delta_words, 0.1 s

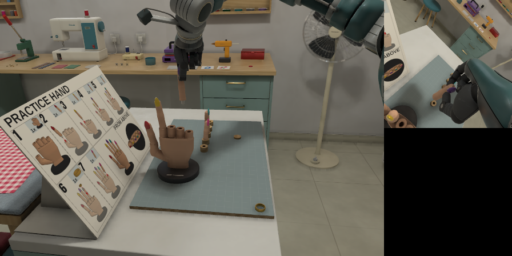R -34 228 805, -5 100 0, -9 0 100, 4, tips 18 33 107, 18 58 109, 7 45 63, -10 42 56, -22 41 51. Base. Camera 1290, -1 42 91, 100 3 0

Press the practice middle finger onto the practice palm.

R left 20 up 3 near 52 cw 12 close 4t502521487i505478484m500500500r500500500l500500500
